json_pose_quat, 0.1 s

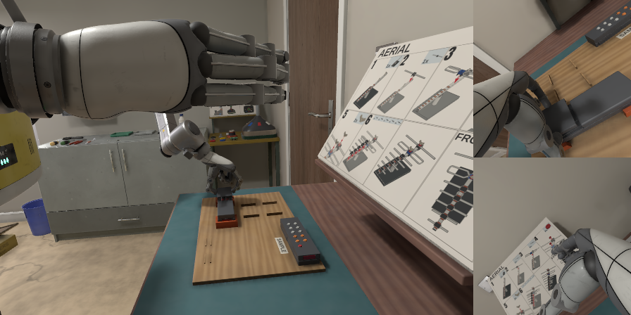R 504 -326 425, 67 73 -14, 74 -68 1, 104, tips 9 -10 133, 25 112 135, 7 113 135, -11 113 131. L 586 231 63, -1 2 -100, -99 12 1, 29, tips 15 -20 123, 17 -81 124, 7 -48 68, -11 -46 60. Base. Camera 448 -627 410, 21 95 -25, 97 -23 -6
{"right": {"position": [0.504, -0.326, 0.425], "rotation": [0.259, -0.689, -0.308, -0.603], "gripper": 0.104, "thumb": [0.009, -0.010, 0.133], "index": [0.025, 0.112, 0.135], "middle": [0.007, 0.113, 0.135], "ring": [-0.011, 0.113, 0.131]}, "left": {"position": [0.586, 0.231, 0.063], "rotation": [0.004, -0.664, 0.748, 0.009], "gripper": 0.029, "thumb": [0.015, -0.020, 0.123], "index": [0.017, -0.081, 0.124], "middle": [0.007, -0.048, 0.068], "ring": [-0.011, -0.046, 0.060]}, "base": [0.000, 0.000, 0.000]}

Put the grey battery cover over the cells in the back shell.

{"right": {"rotation": [0.259, -0.688, -0.308, -0.604]}, "left": {"position": [0.585, 0.231, 0.061], "rotation": [0.000, -0.664, 0.748, 0.013], "gripper": 0.014, "thumb": [0.015, -0.027, 0.121], "index": [0.018, -0.073, 0.122], "ring": [-0.011, -0.045, 0.061]}}
